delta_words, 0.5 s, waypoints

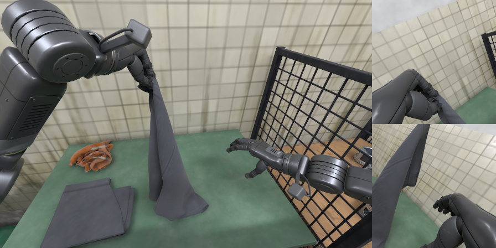R 179 414 378, -45 82 36, -52 -57 64, 85, tips 15 -3 124, 21 97 125, 3 96 125, -12 97 121, -27 95 107. L -90 141 400, 28 84 47, -4 50 -87, 0, tips 14 -37 124, 22 -49 125, 4 -48 126, -12 -47 122, -28 -88 110. Base. Head -9 34. Camera 1504, 0 57 82, 100 0 0

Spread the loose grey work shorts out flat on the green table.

R left 4 up 6 away 2 tipnear 10 cw 1 tipleft 9 close 1t500500500i500500500m500500500r500500500l499502499 L left 5 up 9 near 1 cw 14t506461479i496523488m501512493r500500500l500499500 B500500500
